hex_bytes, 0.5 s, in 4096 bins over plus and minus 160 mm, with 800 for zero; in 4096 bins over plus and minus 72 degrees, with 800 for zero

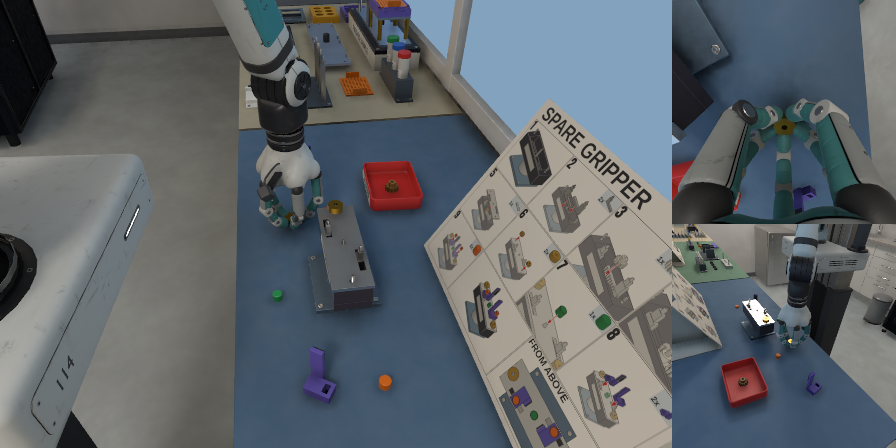R -79 522 648, 0 100 0, -37 0 93, 18, tips 0 -17 146, 17 -6 146, 10 14 147, -11 14 146, -16 -4 147. Camera 548, 0 64 77, 100 0 0

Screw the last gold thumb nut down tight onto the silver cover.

7F879752C7F48076E5FA18007E681A82680081A80D81B81A7F48268197E37F181C
